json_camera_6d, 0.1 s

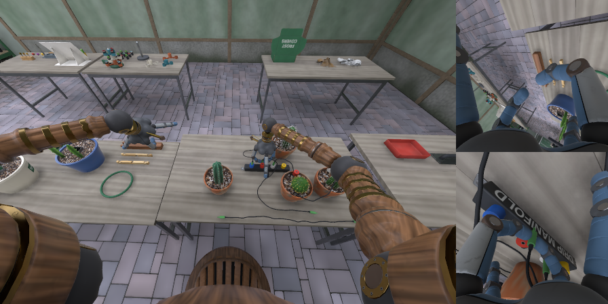R 229 69 1020, 0 78 63, 100 1 -1, 8, tips 0 -14 163, 126 0 172, 1 14 163, -124 0 173. L -414 -86 816, -11 7 99, 45 89 -2, 25, tips 0 22 163, 144 0 159, 0 -23 163, -140 0 163. Base. Camera 888, 0 -63 -77
{"right": {"position": [0.229, 0.069, 1.020], "rotation": [0.013, -0.631, 0.776, 1.000, 0.010, -0.008], "gripper": 0.008, "thumb": [0.000, -0.014, 0.163], "index": [0.126, 0.000, 0.172], "middle": [0.001, 0.014, 0.163], "ring": [-0.124, 0.000, 0.173]}, "left": {"position": [-0.414, -0.086, 0.816], "rotation": [0.884, -0.449, 0.130, 0.455, 0.891, -0.016], "gripper": 0.025, "thumb": [0.000, 0.022, 0.163], "index": [0.144, 0.000, 0.159], "middle": [0.000, -0.023, 0.163], "ring": [-0.140, 0.000, 0.163]}, "base": [0.000, 0.000, 0.000]}

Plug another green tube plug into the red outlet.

{"right": {"position": [0.229, 0.056, 1.002], "rotation": [-0.115, -0.631, 0.767, 0.993, -0.092, 0.073], "gripper": 0.000, "thumb": [0.000, -0.006, 0.158], "index": [0.121, 0.000, 0.174], "middle": [0.000, 0.003, 0.155], "ring": [-0.120, 0.000, 0.176]}, "left": {"position": [-0.414, -0.086, 0.816], "rotation": [0.884, -0.448, 0.130, 0.454, 0.891, -0.015], "gripper": 0.026, "thumb": [0.000, 0.022, 0.163], "index": [0.146, 0.000, 0.157], "middle": [0.000, -0.023, 0.163], "ring": [-0.145, 0.000, 0.158]}, "base": [0.000, 0.000, 0.000]}
